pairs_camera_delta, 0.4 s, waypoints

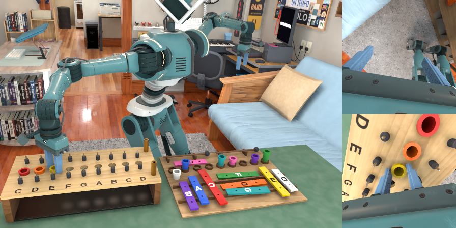R -387 176 979, -7 91 40, -83 -28 49, 34. L 402 -278 1678, -6 91 41, -51 32 -80, 110. Base. Camera 704, 6 -91 -41

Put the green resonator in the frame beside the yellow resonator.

R: position x=+1 y=-6 z=-2 grip=+13 | L: position x=+0 y=+0 z=+0 | base forward=+0 left=+0 turn_left=+0.0
